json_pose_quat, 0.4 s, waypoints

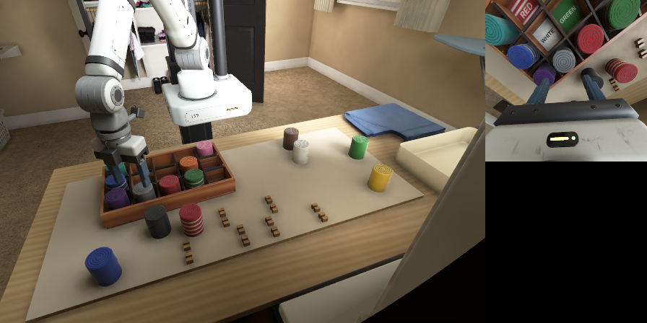R 545 -281 140, 0 0 -100, 56 83 0, 68. Base. Camera 1115 -190 559, -76 27 -59, 36 93 -2
{"arm": {"position": [0.545, -0.281, 0.140], "rotation": [0.001, -0.292, -0.956, -0.002], "gripper": 0.068}, "base": [0.000, 0.000, 0.000]}

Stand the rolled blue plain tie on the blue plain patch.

{"arm": {"position": [0.657, -0.340, 0.150], "rotation": [0.001, -0.292, -0.956, -0.003]}}
